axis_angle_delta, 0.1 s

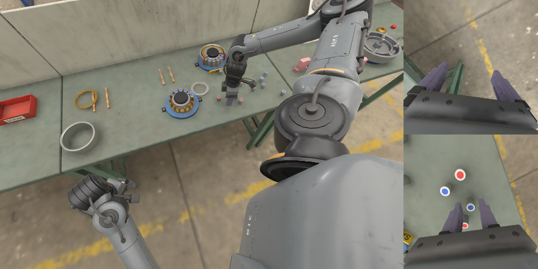R 200 -611 39, 0 0 -100, -27 96 0, 36. L 462 -35 85, 0 0 -100, 0 100 0, 94. Base. Head -73 64. Camera 178 -59 739, 12 -42 -90, -96 -29 0

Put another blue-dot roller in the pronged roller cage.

right gripper: 1.4
